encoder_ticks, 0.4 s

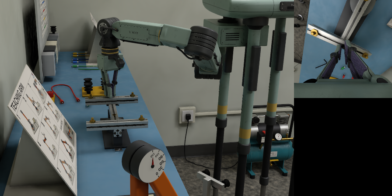R joints -74 114 77 115 63 91 -161, 629 72 964, 0 0 -100, 90 44 0, 9. Torso joints 618. Base. Camera 740 1611 1452, -15 -94 -32, -99 16 1
1211,3345,2924,3360,2765,3079,219,9,618,0,0,2048

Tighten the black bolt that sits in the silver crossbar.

1217,3303,2897,3367,2790,3117,478,0,618,0,0,2048
